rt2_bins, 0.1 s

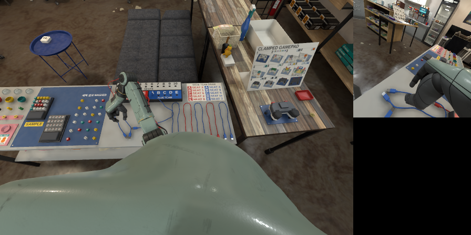R 392 425 114, -21 -12 -97, -52 85 1, 11, tips 20 35 148, 21 77 150, 8 53 89, -14 48 80. Base. Camera 93 15 861, 45 10 -88, 23 -97 0

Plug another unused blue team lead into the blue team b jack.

0 123 122 120 123 137 123 231 128 128 128 128 128 128 128 128 128 128 128 128 128 128 128
